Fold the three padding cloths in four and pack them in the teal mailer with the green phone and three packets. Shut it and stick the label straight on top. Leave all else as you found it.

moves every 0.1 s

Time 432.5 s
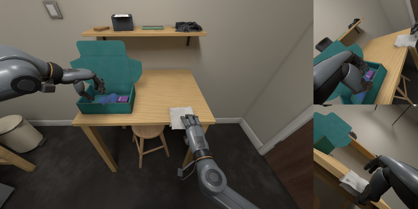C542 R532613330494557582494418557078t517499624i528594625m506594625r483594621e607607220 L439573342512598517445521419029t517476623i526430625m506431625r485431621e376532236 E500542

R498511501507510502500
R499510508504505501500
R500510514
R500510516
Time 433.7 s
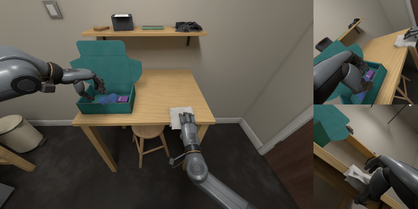C542 R532621342499553585499415553078t517499624i528594625m506594625r483594621e598615228 L439573342512598517445521419029t517476623i526430625m506431625r485431621e376532236 E500542

R500499511
R500499511
R500499512
R500498511t500503500i500498500m500498500r500498500
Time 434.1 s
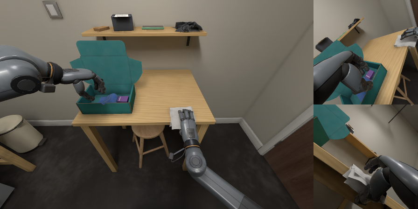C542 R532620347499553585499415553078t517499624i528594625m506594625r483594621e597616232 L440573342512598517445521419029t517476623i526430625m506431625r485431621e376532236 E500542

R500495503i500499500m500499500r500494500
R500491495t500509501i500496501m500497500
R500492492t500503500i500497500m500496500r500497500
R500494494t500504500i499492500m500495500r500495500
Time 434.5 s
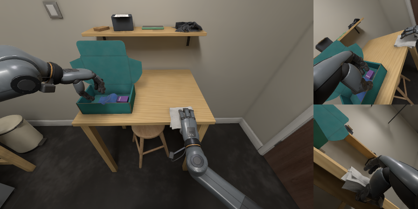C542 R532617346499553585499415553069t517505624i528591626m506591625r484589621e597616232 L439573342512598517445521419029t517476623i526430625m506431625r485431621e376532236 E500542

R500496496i499493499m500495500
R500497497t500503500i500498500m500495500r500496500
R500496496t500503500i500498500m500496500r500498500
R500496496t500502500i500498500m500499500r500496500
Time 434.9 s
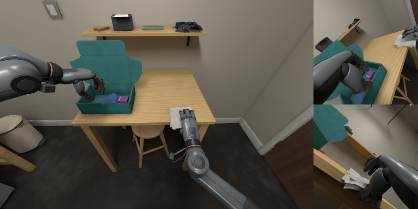C542 R532615344499553585499415553060t517508624i527585625m506585625r484584621e598616231 L439573342512598517445521419029t517476623i526430625m506431625r485431621e376532236 E500542

R501496497t500511499i499492499m500498499r500495500
R501497498t500503500i500497500m500495500
R500497497t500504500i500495500r500495500
R500497497t500503500i500495500m500495500r500495500
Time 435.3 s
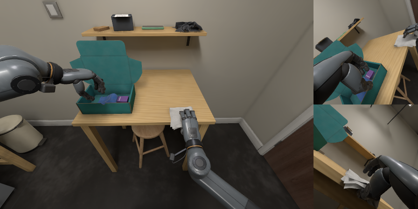C542 R532614343499553585499415553050t517514624i526579625m506580625r485578621e598616230 L439573342512598517445521419029t517476623i526430625m506431625r485431621e376532236 E500542

R500497497m500495500
R500497498t500504500m500495500
R500497498t500505500i500497500m500498500r500496500
R500497498t501515498i499491499m500497499r500495500
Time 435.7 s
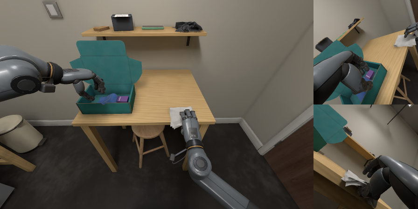C542 R532613342499553585499415553039t517519624i526574625m506575624r485574621e598616229 L440573342512598517445521419029t517476623i526430625m506431625r485431621e376532236 E500542

R500498498t500502500i500499500m500499500r500498500
Rt500497500i500503500r500502500
Rt499493501
hold
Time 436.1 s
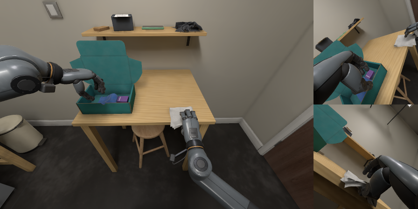C542 R532613342499553585499415553039t517520624i526575624m506575624r485574621e598615229 L440573342512598517445521419029t517476623i526430625m506431625r485431621e376532236 E500542

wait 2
Rt500506500i500496500m500496500r500495500
R500501499t500507500m500495500
R500502499i500496500m500495500r500495500
R500503499t500505500i500496500m500495500r500494500
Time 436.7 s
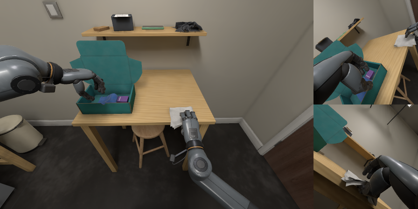C542 R532613342499553585499415553030t517525624i526571624m506570624r485570621e598615228 L440573342512598517445521419029t517476623i526430625m506431625r485431621e376532236 E500542

R500503498t500505500i500496500m500495500r500494500
R500502498i500496500m500495500r501494500
R500502499t500505500i500496500m500495500r501494500
R500502499t500505500i500496500m500495500r501494500
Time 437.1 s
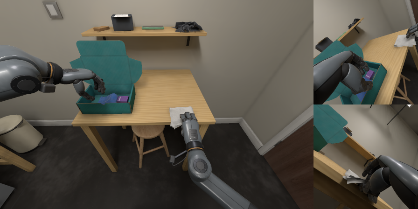C542 R532614341499553585499415553019t517530624i525566624m506564625r486563621e598615228 L439573342512598517445521419029t517476623i526430625m506431625r485431621e376532236 E500542

R500502498t500505500i500496500m500495500r501494500
R500502498t500505500i500496500m500495500r501494500
R500503499t500505500i500496500m500495500r501494500
R500503499t500506500i500496500m500495500r501494500
